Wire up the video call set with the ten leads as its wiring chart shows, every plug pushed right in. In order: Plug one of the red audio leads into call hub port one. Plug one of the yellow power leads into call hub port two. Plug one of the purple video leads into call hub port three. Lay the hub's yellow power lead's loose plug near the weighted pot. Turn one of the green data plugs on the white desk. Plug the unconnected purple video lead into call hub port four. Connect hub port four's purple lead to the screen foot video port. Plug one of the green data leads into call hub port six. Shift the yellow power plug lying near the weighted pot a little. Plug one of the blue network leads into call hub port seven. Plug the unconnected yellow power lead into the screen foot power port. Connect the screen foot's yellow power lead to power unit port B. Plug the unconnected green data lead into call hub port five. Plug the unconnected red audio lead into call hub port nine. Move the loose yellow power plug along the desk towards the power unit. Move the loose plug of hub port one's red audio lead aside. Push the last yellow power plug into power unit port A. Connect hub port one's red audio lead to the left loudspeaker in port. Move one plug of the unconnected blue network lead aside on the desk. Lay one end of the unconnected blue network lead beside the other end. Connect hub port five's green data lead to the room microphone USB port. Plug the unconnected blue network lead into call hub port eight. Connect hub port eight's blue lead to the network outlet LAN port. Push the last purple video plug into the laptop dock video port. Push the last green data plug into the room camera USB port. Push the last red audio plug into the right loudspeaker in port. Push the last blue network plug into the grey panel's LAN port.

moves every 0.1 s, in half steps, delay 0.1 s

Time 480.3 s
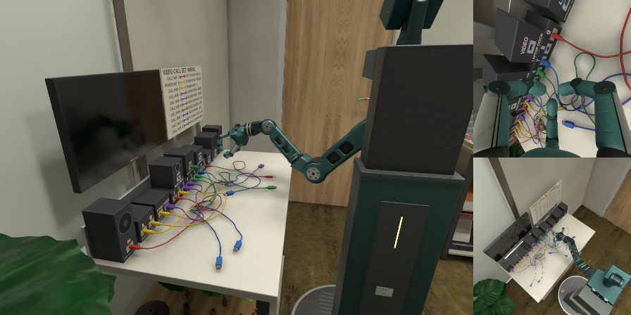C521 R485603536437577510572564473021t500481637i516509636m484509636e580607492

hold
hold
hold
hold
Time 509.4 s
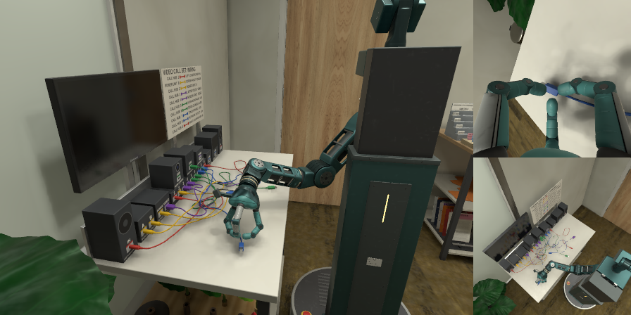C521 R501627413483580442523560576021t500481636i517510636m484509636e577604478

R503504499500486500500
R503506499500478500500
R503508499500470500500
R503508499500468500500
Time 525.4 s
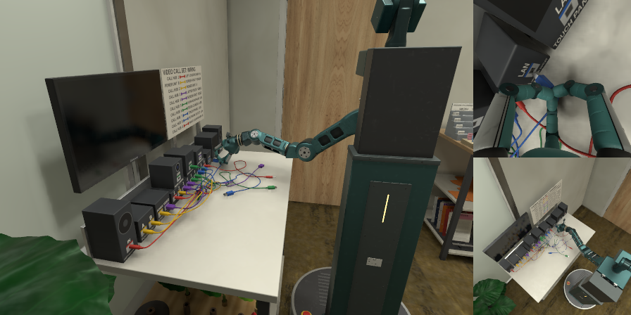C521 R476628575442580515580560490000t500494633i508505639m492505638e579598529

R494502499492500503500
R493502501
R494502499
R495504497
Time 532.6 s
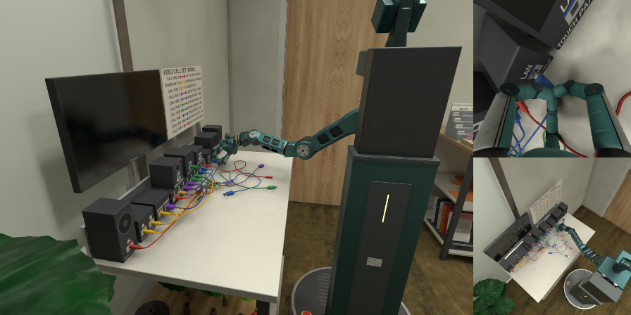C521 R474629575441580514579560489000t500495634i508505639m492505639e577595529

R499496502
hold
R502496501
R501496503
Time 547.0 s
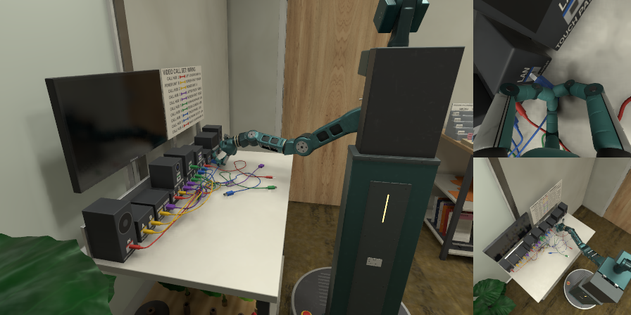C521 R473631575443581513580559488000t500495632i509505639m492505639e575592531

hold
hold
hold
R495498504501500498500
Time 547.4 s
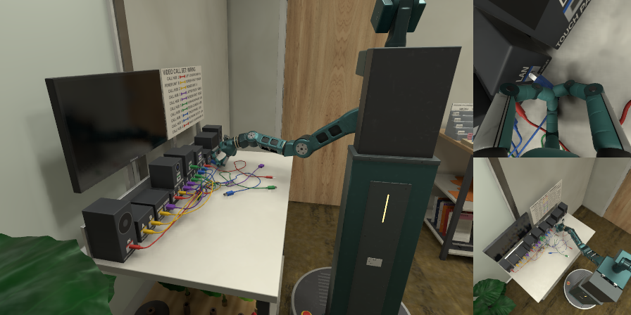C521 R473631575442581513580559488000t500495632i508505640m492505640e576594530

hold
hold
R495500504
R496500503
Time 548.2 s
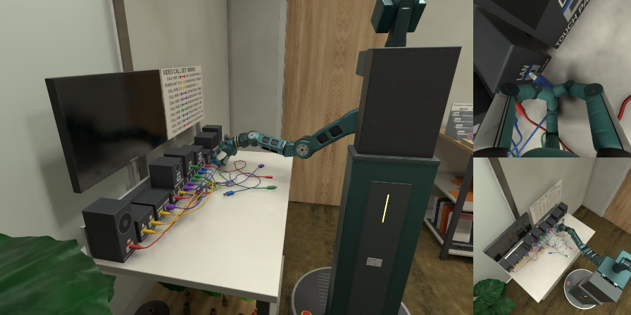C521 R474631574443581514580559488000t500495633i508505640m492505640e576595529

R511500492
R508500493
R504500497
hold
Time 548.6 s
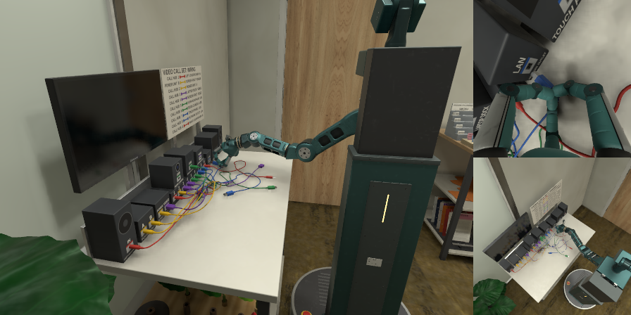C521 R476631573443581514580558488000t500495634i508505640m492505640e578598528

hold
R500498500
hold
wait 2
R504496497
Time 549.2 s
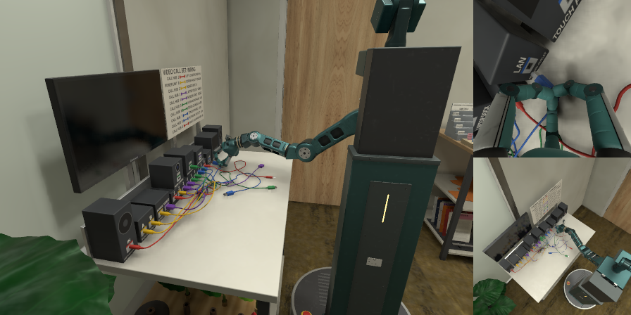C521 R476631573443581513580558488000t500495634i508505640m492505640e578598528

R508490493
R514482485
R523474478
R530464464497502501500
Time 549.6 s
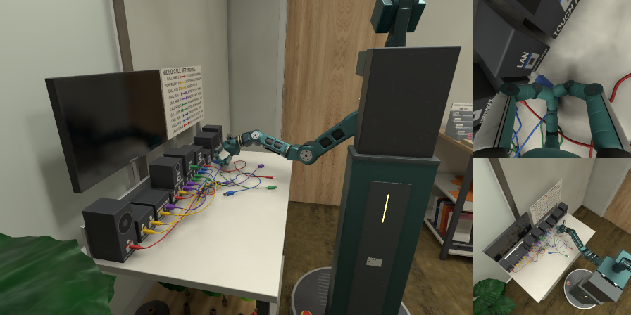C521 R478628570443581514580558488000t500495634i508505640m492505640e580600526

R534456450497504501500
R536452438496504503500
R540450431496504503500
R543454425496496500500
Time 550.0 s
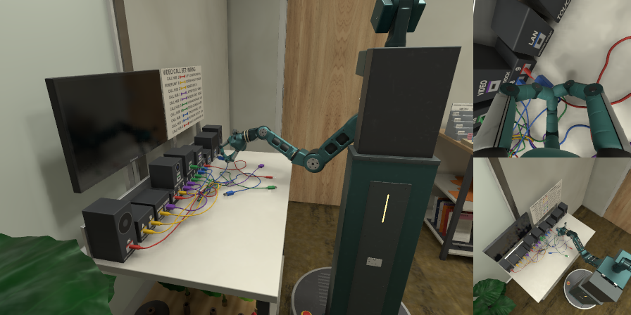C521 R486619559442580514579560485000t500495634i508505640m492505640e586607520

R543462425496486500500
R544468423498474499500
R547474421498466499500
R548476419498464499500
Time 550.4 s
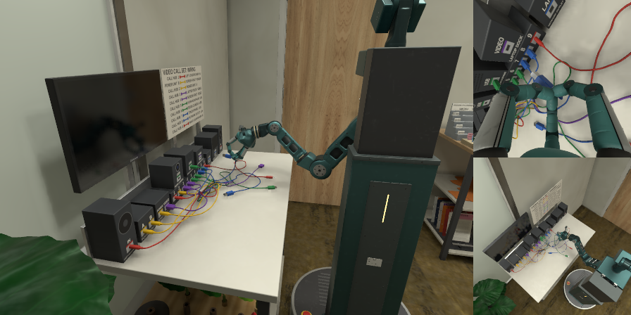C521 R495610542441580505580560494000t500495634i508505640m492505640e591613515

R548476419498462499500
R544476419500462500500
R541478420498462499500
R534484416498464499500
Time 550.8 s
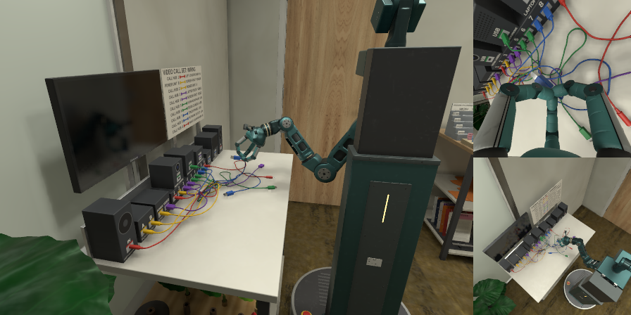C521 R506605524441580489579560516000t500495634i508505640m492505640e596615512

R528488411498464499500
R520492407498464499500
R513496408498466499500
R511498407500466500500
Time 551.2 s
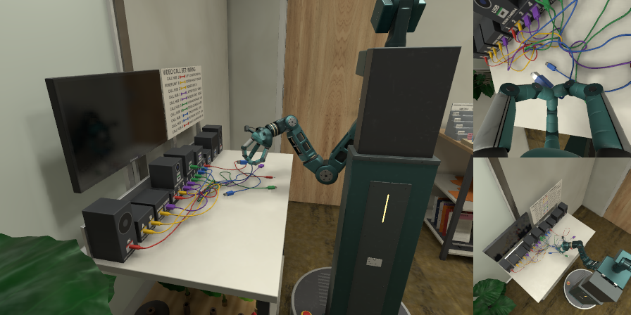C521 R511603504447580474572560535000t500495634i508505640m492505640e596616509

R514496406500466500500t500509492i477487477m523486477
R513496404498466499500t500507495i480489482m520488482
R511500404498466499500
R503506407498468499500
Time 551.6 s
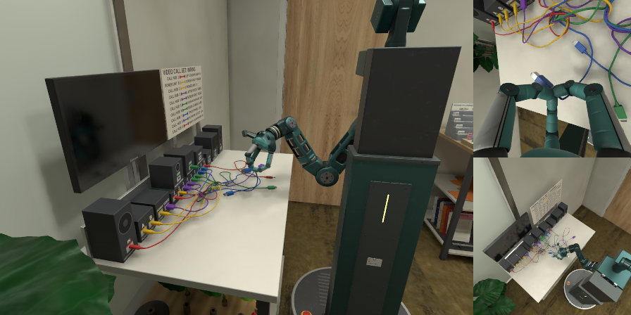C521 R514603482455581461561559553000t500494634i508505640m492505640e594616504

R494512411498468499500t500508494i479488481m521488481
R482518412500468500500
R476524411499468502500t500509493i478487479m523487479
R471528411497468501500t500511491i476486476m524486476
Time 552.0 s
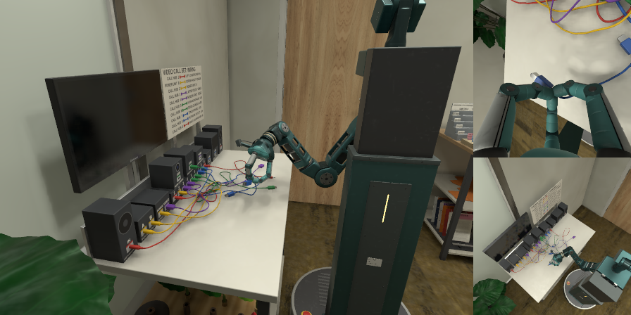C521 R512606462466581452547559566000t500494634i508505640m492505640e589614499

R471530411498468499500i475486475m525486475
R474532415500470500500
R476534420499472502500
R477544430497478501500
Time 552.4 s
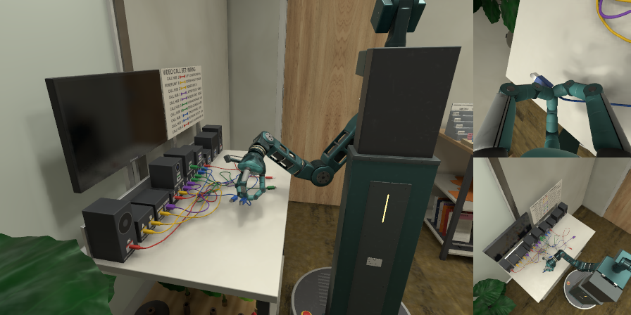C521 R507613443479581445530559575000t500494634i508505640m492505640e582610492

R483554442497484501500
R488560453499488502500
R491558464500490500500
R494548481
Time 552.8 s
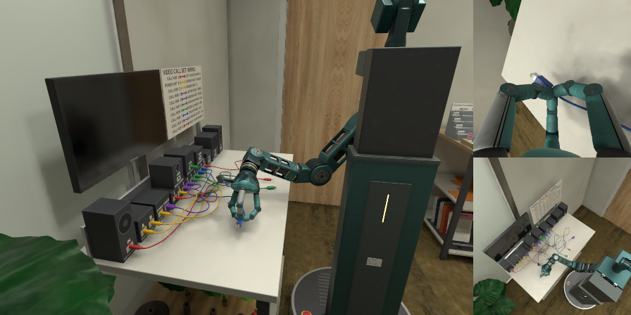C521 R503625430486580442520560578000t500494634i508505640m492505640e578606487

R499538493
R501528498499500502500t500510492i477487477m524486477
R500516500t500507494i480489482m520488482
R499508502
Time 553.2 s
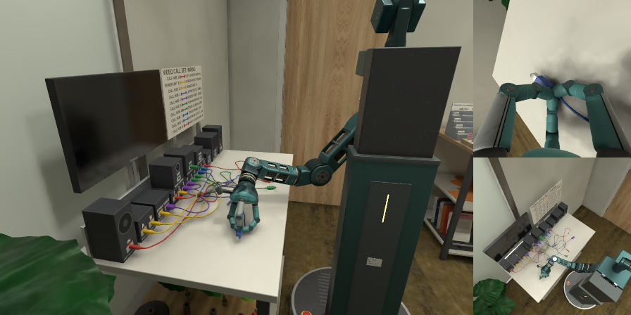C521 R503632428487580441519560578000t500494634i508505640m492505640e578606486

hold
hold
R502500501
hold
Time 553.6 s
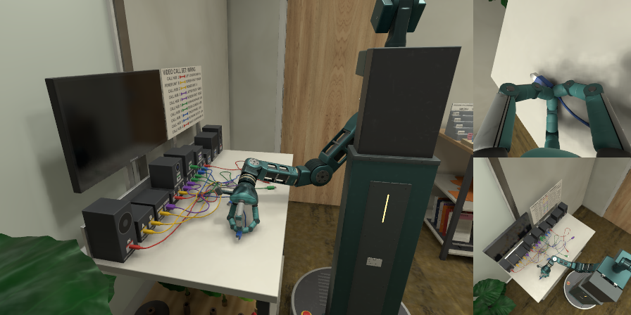C521 R502633429487580441519560578000t500494634i508505640m492505640e578606486

hold
Rt500503497i487492487m514492487
Rt500494500i499499493m501499493
Rt500488502i507504496m493504496
Rt500488503i509505497m491505497
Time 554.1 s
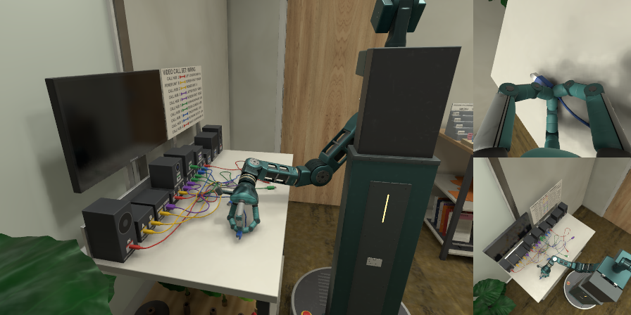C521 R503633429487580441519560578001t500493634i508505639m492505639e578606486

Rt500491503i508505500m491505500
Rt500497501i504502501m496502501
hold
hold
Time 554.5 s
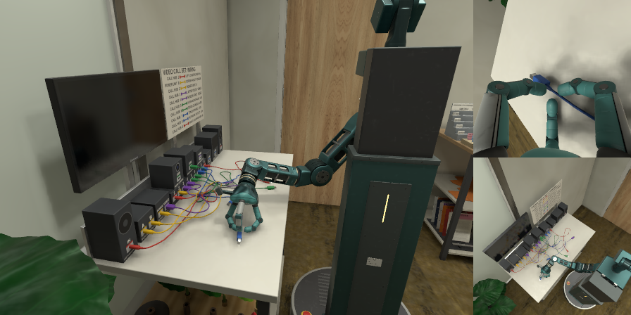C521 R503633429487580441519560578022t500481637i516509636m483510636e578606486

hold
R501500498
hold
hold
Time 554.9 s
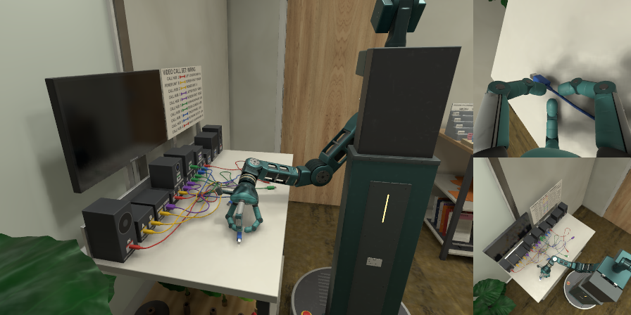C521 R503633429487580441519560578022t500481637i517510636m483510637e578606486

R500492500
R501482503
R502474510
R503474517
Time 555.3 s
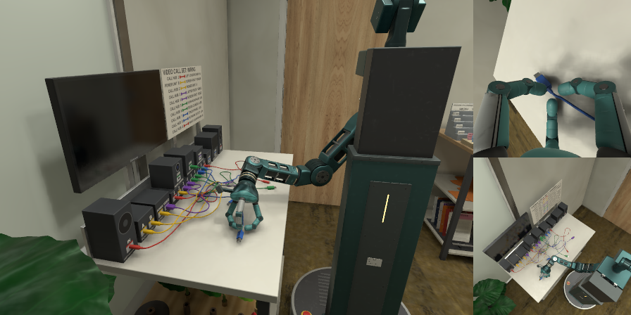C521 R503631429487580441519560578022t500481637i517510636m483510637e578606486

R504480522
R504490522
R502496514
hold
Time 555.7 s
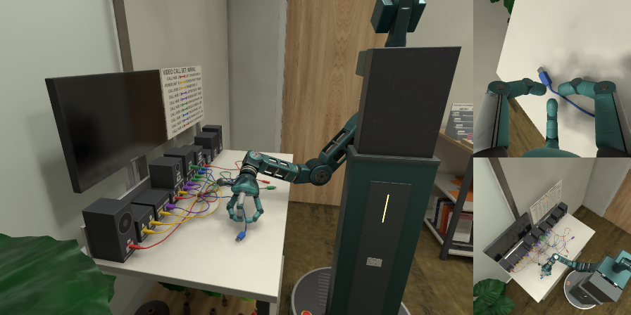C521 R504627434487580441519560578022t500481637i517510636m483510637e578607488

hold
hold
R502502496500504500500
R502504492500512500500
R503508486500520500500
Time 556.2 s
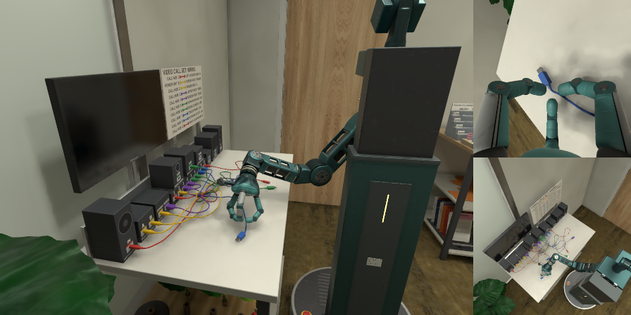C521 R504627433485580442521560577022t500481637i517510636m483510637e579607488

R503510481502528501500
R504512479502532501500
R504512479500532500500
R504508484500526500500
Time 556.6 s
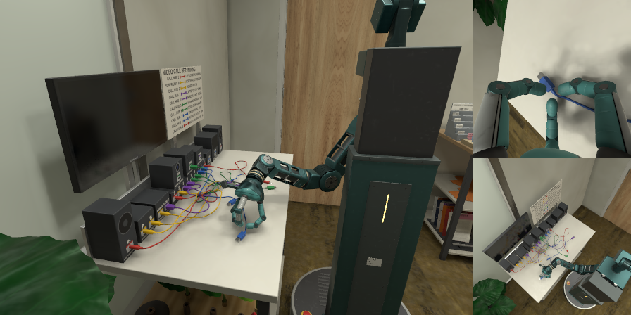C521 R504630429474580447537560572022t500481637i517510636m483510637e586612486

R503504490499516502500
hold
R500500500500502500500
hold
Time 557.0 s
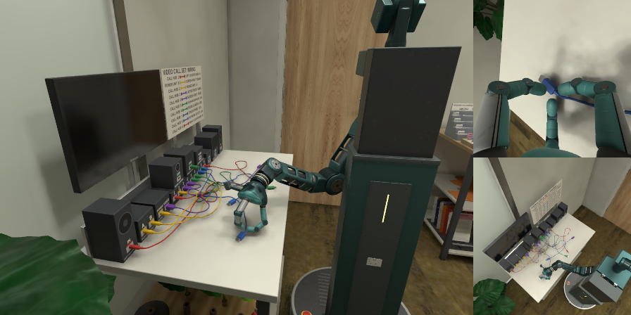C521 R504630428468580449543560567022t500481637i517510636m483510637e591615484

hold
R500508500500496500500
R499514502500492500500
R499514502500494500500
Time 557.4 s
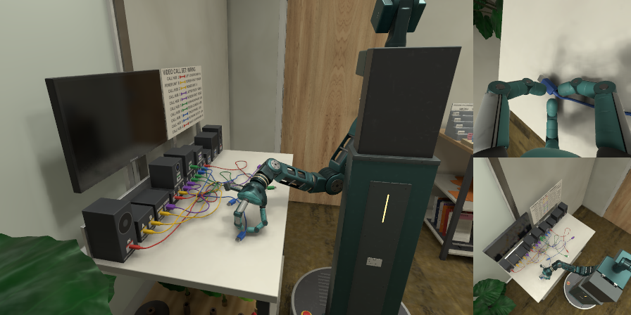C521 R504632428469580449542560568022t500481637i517510636m483510637e591615484

R500510500t500503500i498499500m502499500
R500508500t500505500i496498500m504497500
Rt500505500i496498500
Rt500505500i496498500m504497500
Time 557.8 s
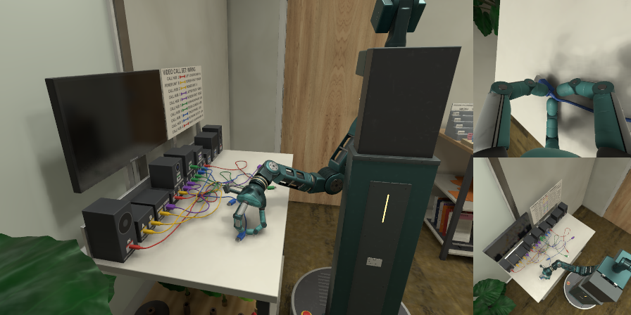C521 R504633428470580448541560569016t500485637i514508636m486508637e591614484

Rt500504500i496498500m505497500
R501502498t500505500i496498500
Rt500499500i496498500m500500499
Ri496498500
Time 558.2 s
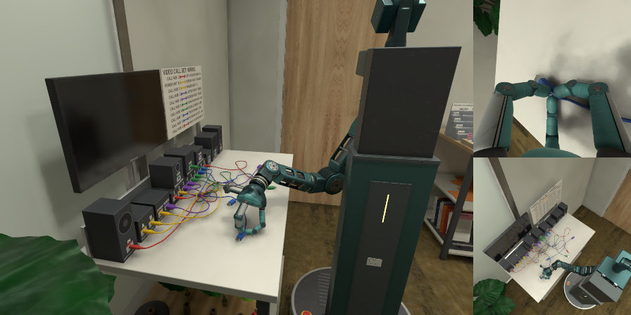C521 R504633428470580448541560569008t500488637i510506636m488507638e591614484

Ri496498500
Rt500501500i499500499m502499499
R500502500t500504498i496498497m506497497
hold
Ri496498496
Rt500503498i495497495m506496495
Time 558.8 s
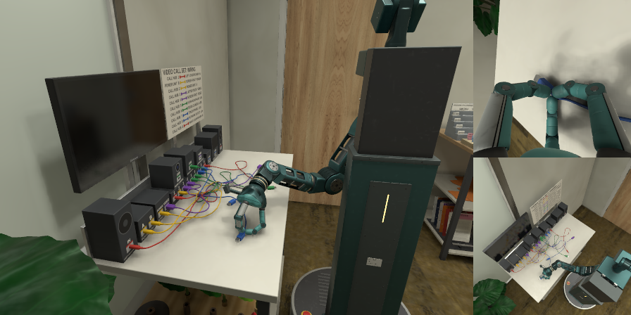C521 R504633428470580448541560569006t500489635i508505637m488507637e591614484

Rt500503499i494497495m507496495
Rt500503499i493496494m508495494
Rt500503499i492496494
Rt500503499i492495493m509494493
Ri491495492m510494492
Rt500504498i491495492m510494493
Rt500504498i490494492
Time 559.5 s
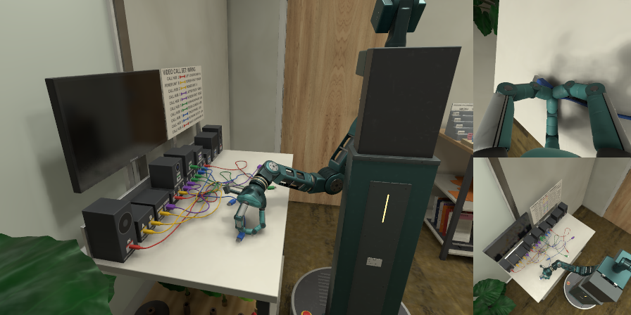C521 R504634428470580448541560569003t500492634i508504636m490506636e591614484

Rt500504498i489494491m511494492
Rt500505497i488493490m512493491
Ri487493490
R498492499t500506496i487492489m513492490
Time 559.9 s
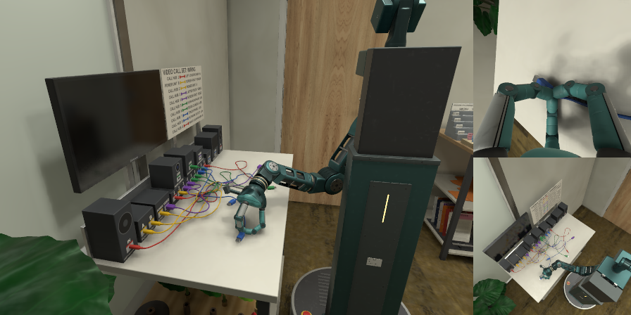C521 R504634428470580448541560569001t500493634i508505636m490506636e591614484

R499480502i486492488m514492489
R500464504t500507495i485491487m515492488
R502454510500502500500
R504452531500508500500
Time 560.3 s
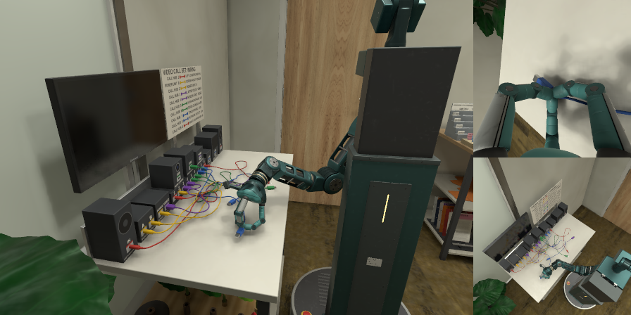C521 R504628428470580448541560569001t500493634i508505637m490506636e590614484

R508456556500512500500
R511462575500518500500
R513468585501520498500t500508495i484491486m516491487
R514470588501520498500t500509494i482490484m517490485
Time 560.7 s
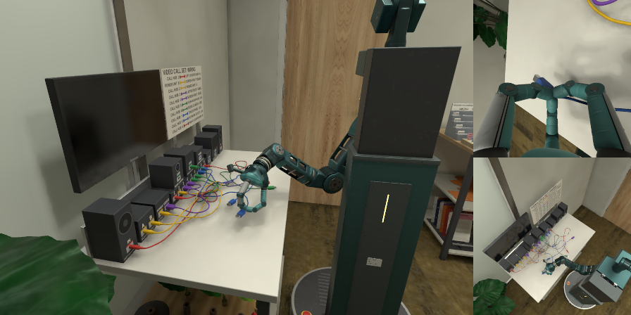C521 R506619442464580452549560564001t500493634i508505637m490506636e591615488

R511470589500522500500t500510492i481489482m519489483
R510474590500522500500t500511492i480488481m520489482
R507476591500524500500t500511491m520488481
R504486594503526499500i479488480
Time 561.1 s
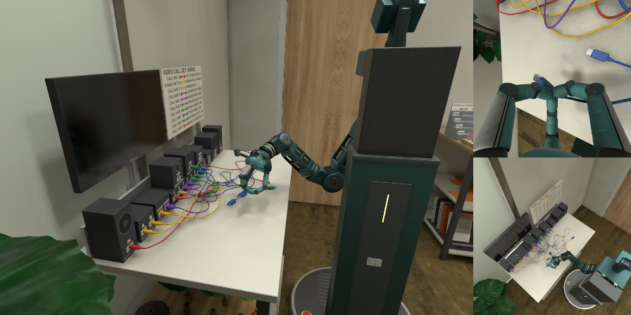C521 R508613462457580458558560555001t500494634i508505637m491505637e595617494

R500494597503528499500
R497498597500528500500
R496498597500528500500t500508494i482490485m517490486
R495498594501528498500i484491486m515491487
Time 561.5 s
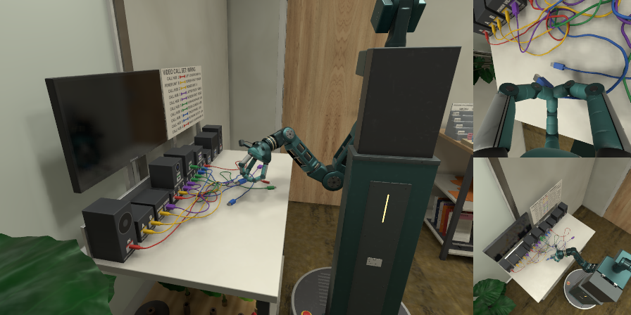C521 R508611483449580468569560541001t500494634i508505637m491505637e598619499

R495500594503530499500i483490485m516491486
R495500594502530501500t500508494i483490486m516491487
R495502594502530501500
R491502592500528500500
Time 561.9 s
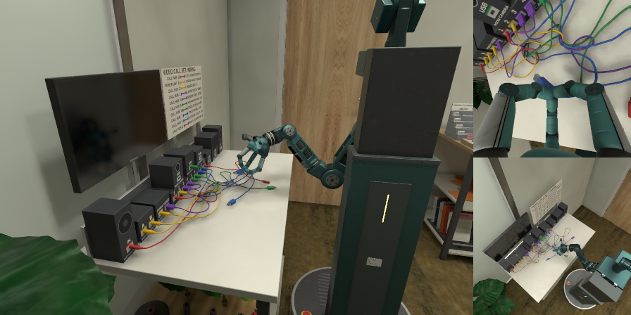C521 R507611505444580481576560525001t500494634i508505638m491505637e600619504

R489504584500528500500
R485506573503526499500
R483508563503524499500
R481508560502526501500t500509493i482490484m517490485
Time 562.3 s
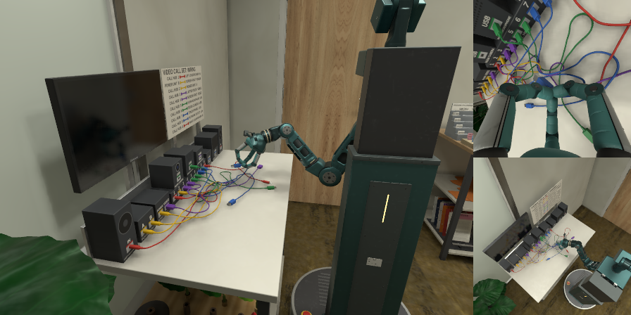C521 R504612523441581493580559510001t500494635i508505638m491505638e599618508

R480510562502526501500t500508494i483490485m516491486
R480510562500526500500t500509493i482490484m517490485
R480510562500526500500t500508494i483490485m516491486
R481508560502524501500t500510492i481489483m518490484
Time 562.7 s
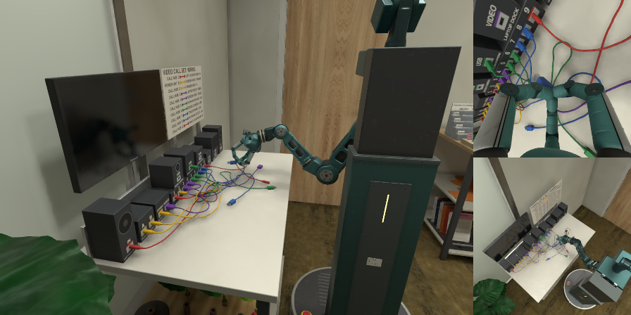C521 R499614537441581504580559494001t500494635i508505638m491505638e597617510

R483508556502522501500t500511491i480488481m519489482
R482510554502516501500t500510492i480489482m519489483
R482510549502510501500t500508494i483490485m516491486
R484510545500506500500
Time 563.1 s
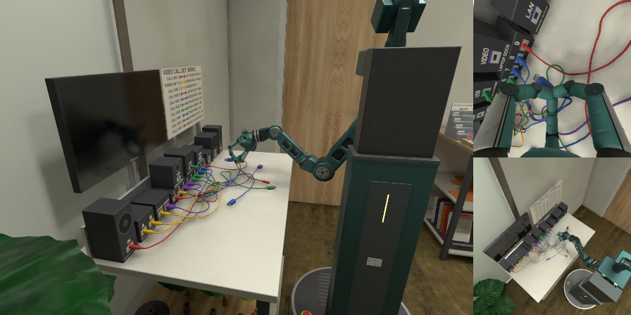C521 R495617549442580513579559483001t500494635i508505638m491505638e594614513

R485508542
R484510539
R484510541
R484510541
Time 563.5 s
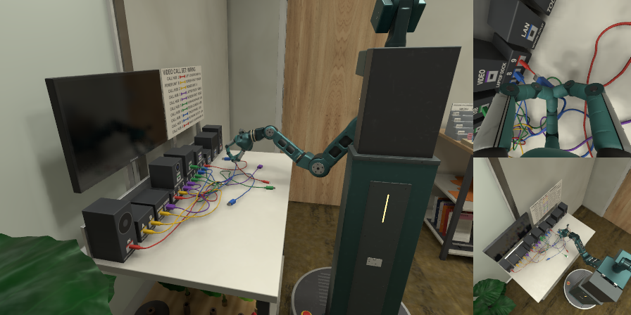C521 R492619559442581513578559481001t500494635i508505638m491505638e591612517

R484508539
R486512540501500503500
R485516542502500505500
R480522539504500506500t500509493i482490484m517490485
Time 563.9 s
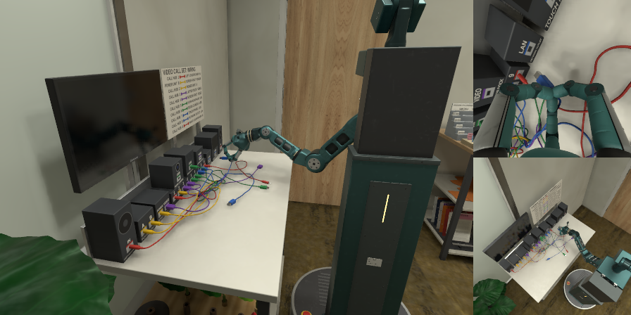C521 R488622567441580514578560482001t500494635i508505638m491505637e588608522

R472524533503500508500t500510492i480489482m519489483
R464522527t500512491i479488480m520488481
R458516521503500504500t500512490i478487479m521488480
R463512515
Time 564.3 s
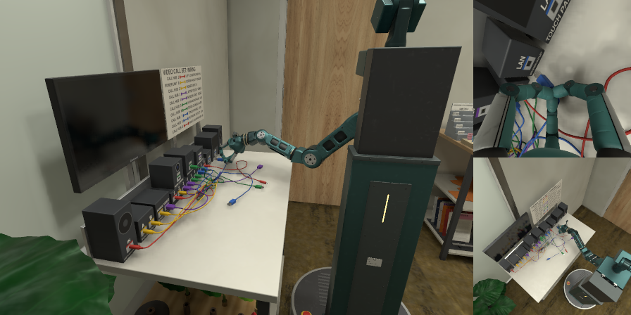C521 R481626573438577514575563482000t500494635i508505638m491505638e585604526

R478508509
R488502505
hold
hold
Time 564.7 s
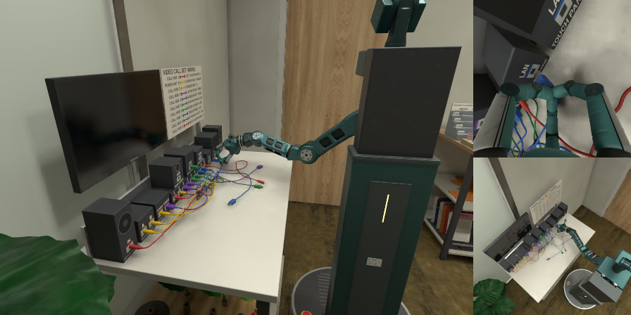C521 R476628575438577515575564483000t500494635i508505638m491505638e581600528

R502502501500500500500
hold
hold
R499498502509494496500
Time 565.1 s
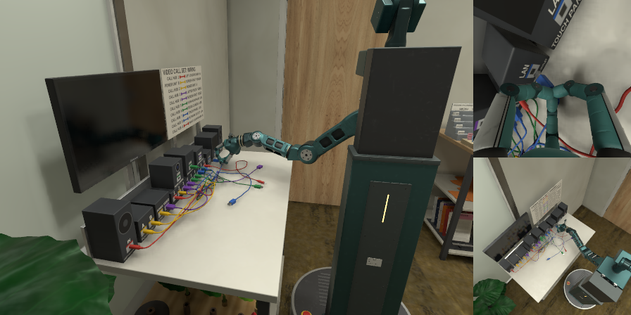C521 R476628575438577515575564482000t500494635i508505638m491505638e581600528

R496498503519490489500
R495496502522488487500
R495496502522488489500
R494498504513492493500
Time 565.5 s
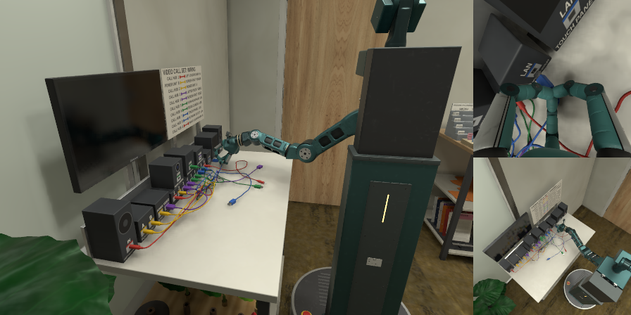C521 R476627575442579520580560495000t500494635i508505638m491505638e579599528

R495502504
R495502504
R495504502
R496504500
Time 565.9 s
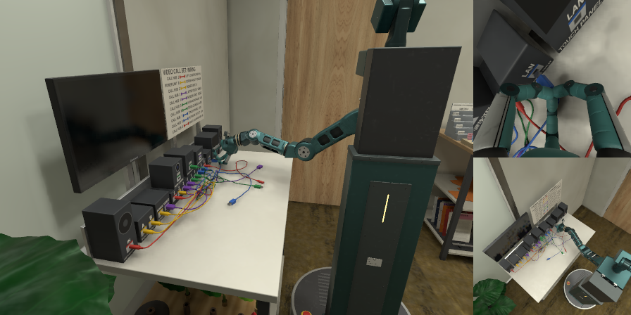C521 R474628575443580521581558499000t500494635i508505638m491505638e577597528

R497504501
R494500504
R491496504
hold
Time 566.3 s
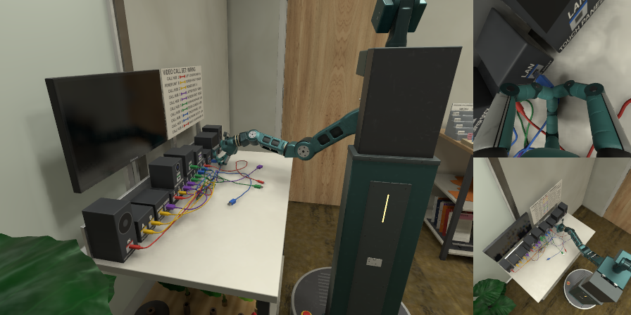C521 R474628575443580521581558499000t500494635i508505638m491505638e577596528

hold
hold
hold
hold
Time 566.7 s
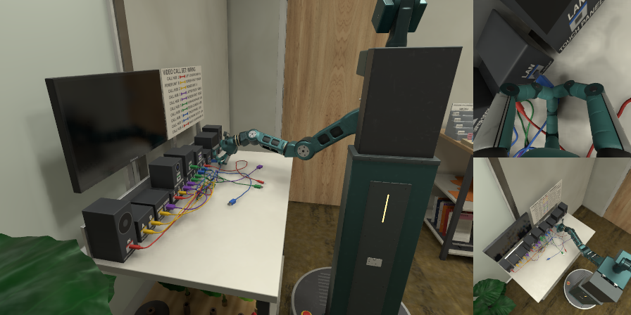C521 R474628575444580521582558499000t500494635i508505638m491505637e577596528

R503500499
R514500498
R514502498
hold
